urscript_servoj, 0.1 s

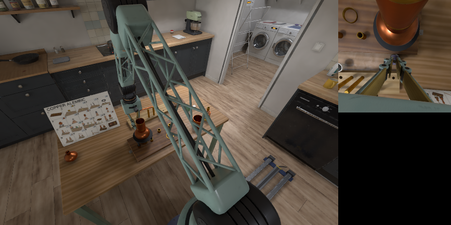R joints 2 55 101 1 29 3, 791 -21 82, -9 1 -100, 9 100 0, 13. Torso joints 222. Base. Camera 50 165 897, 61 -40 -68, -54 -84 0
servoj([0.0299, 0.9548, 1.7638, 0.0129, 0.5114, 0.0497])
rq_move(237)
set_torso([0.222])
set_base([0.000, 0.000, 0.0000])

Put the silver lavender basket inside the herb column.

servoj([0.0293, 0.9158, 1.7714, 0.0127, 0.5432, 0.0508])
rq_move(243)
set_base([0.000, 0.000, -0.0001])
